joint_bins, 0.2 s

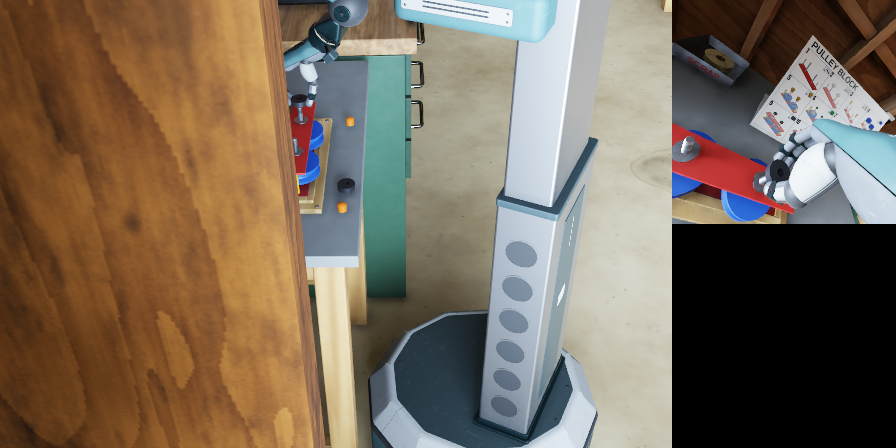R joints -9 69 131 -57 0, 411 73 984, 0 0 -100, 99 16 0, 27, tips 16 24 124, 24 66 125, 6 67 125. Torso joints 966. Base. Camera -408 1299 1847, 40 -66 -63, -87 -48 -6

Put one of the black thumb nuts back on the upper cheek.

128 130 126 127 128 32 128 128 128 128 128 128 128 128 128 128 128 128 128
